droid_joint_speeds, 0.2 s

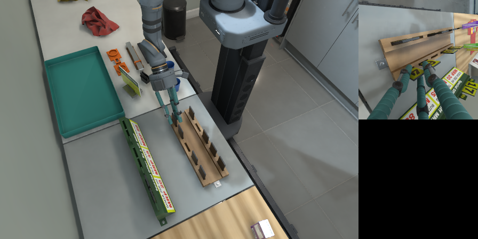R joints 43 -82 61 110 109 42 -119, 436 299 911, 0 65 -76, -50 65 57, 32. Torso joints 873. Camera 632 765 1722, -22 -48 -85, -91 42 0

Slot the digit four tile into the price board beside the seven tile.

[0.01, 0.00, 0.01, 0.00, -0.01, 0.01, -0.01, 1.00, 0.000]
